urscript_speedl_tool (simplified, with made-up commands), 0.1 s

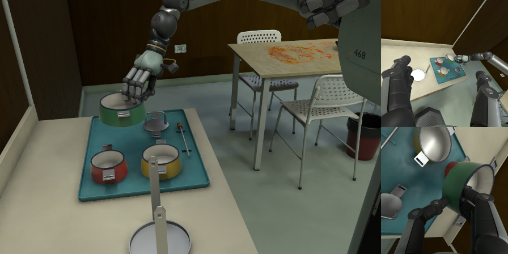R -153 399 888, -32 83 -46, -44 -56 -71, 0, tips 0 0 139, 23 23 146, 0 17 145, -23 26 146. L 164 33 477, -80 43 42, 26 -37 89, 126, tips 0 76 145, 23 -74 147, 0 -74 147, -23 -74 147. Base. Camera 565, 0 48 88, 100 0 0

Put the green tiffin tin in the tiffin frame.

right: speedl(in_tool([0.183, 0.146, 0.008, -0.05, -0.11, 0.07]), a=5)
right: rq_move(255)
right: set_thumb([0.000, 0.000, 0.000])
right: set_index([0.000, 0.000, 0.000])
right: set_middle([0.000, 0.000, 0.000])
right: set_ring([0.000, 0.000, 0.000])
left: speedl(in_tool([0.000, -0.005, -0.002, 0.00, 0.00, 0.00]), a=5)
left: rq_move(0)
left: set_thumb([0.000, 0.000, 0.000])
left: set_index([0.000, 0.000, 0.000])
left: set_middle([0.000, 0.000, 0.000])
left: set_ring([0.000, 0.000, 0.000])
set_base([0.000, 0.000, 0.00])
